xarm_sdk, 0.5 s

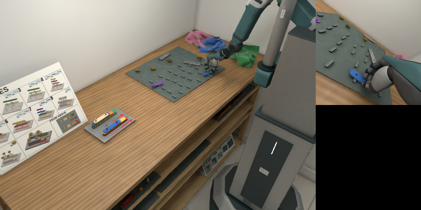R 90 527 28, -8 2 -100, 20 98 0, 5, tips 15 37 123, 23 56 124, 7 59 124. Base. Camera -1190 -147 924, 59 49 -64, 66 -75 3
arm.set_servo_cartesian([90.3, 526.7, 28.4, 179.8, -4.6, 168.6])
arm.set_gripper_position(45)
arm.move_thumb(14.9, 37.3, 122.8)
arm.move_index(23.2, 55.6, 123.9)
arm.move_middle(6.7, 59.2, 124.0)
base.move(0.0, 0.0, 0.0)

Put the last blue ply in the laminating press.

arm.set_servo_cartesian([90.1, 528.3, 57.9, 179.9, -4.6, 168.7])
arm.set_gripper_position(0)
arm.move_thumb(16.8, 51.3, 117.7)
arm.move_index(22.3, 50.7, 122.0)
arm.move_middle(6.3, 52.3, 121.0)
base.move(0.2, 0.0, 0.0)
